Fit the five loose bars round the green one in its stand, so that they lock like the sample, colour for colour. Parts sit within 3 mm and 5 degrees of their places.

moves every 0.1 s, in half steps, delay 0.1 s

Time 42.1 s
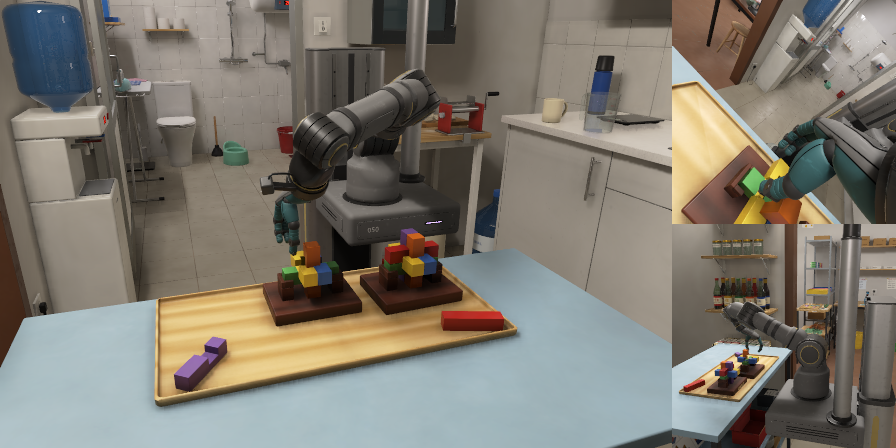C521 R477587445492599492455503589047t513510605i518569605m504569606e535534493

R432522385476428534500e506536487
R430532385472426533500
R433542388470428528500
R437550396469432524500
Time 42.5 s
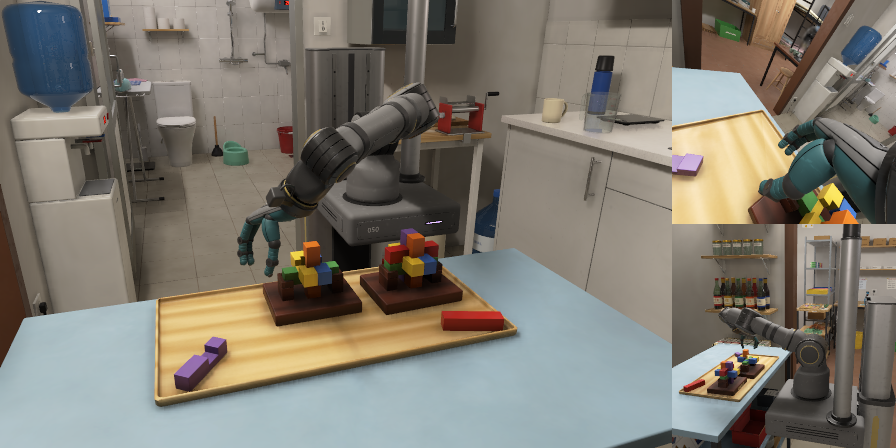C521 R467589429482596478427502568047t513510605i518569605m504569606e535539492

R445556411473442519500
R456560429477454513500
R471556455485470508500
R483546474490484505500
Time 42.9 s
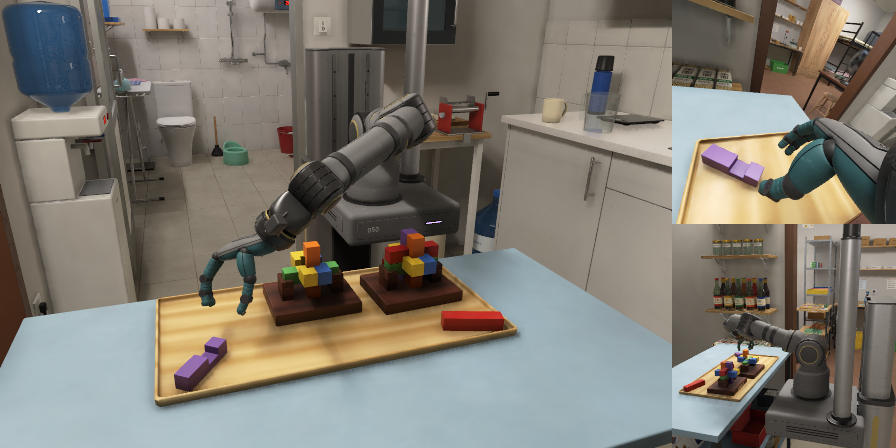C521 R458598413482589458408500540047t513510605i518569605m504569606e533543490

R493530489
R497514495
hold
hold
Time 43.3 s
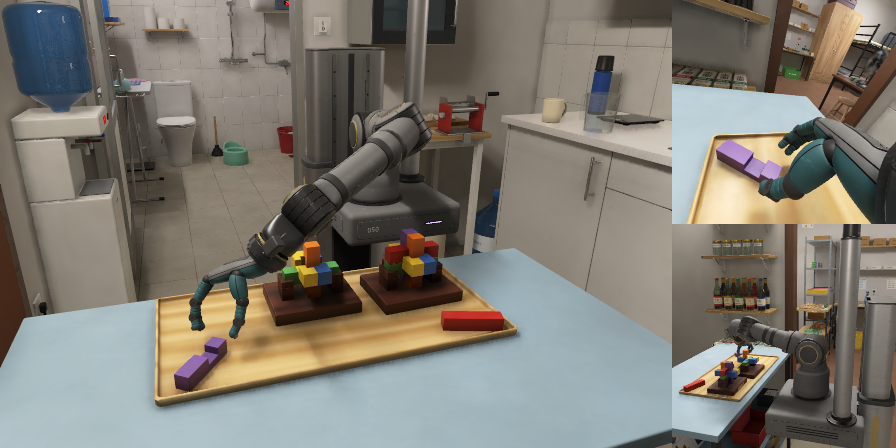C521 R456604409483587453406500533047t513510605i518569605m504569606e531547489

hold
R500508500t500501500i500499500m500499500
R499518497t500505500i499497500m500498500
R499528496t500502500i500498500m500497500
R499530496t500502500m500499500
